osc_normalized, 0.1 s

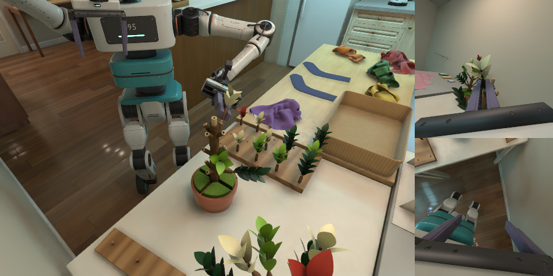R 285 -75 428, -9 -17 -98, 36 -92 12, 128. L 585 298 336, 99 -10 10, -13 -88 45, 11. Base. Camera 1103 203 694, -76 7 -65, 11 99 -2

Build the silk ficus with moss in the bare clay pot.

[0.000, 0.000, 0.000, 0.000, 0.000, 0.000, -1.00, 0.008, -0.007, -0.011, 0.000, 0.000, 0.000, 1.00, 0.000, 0.000, 0.000]
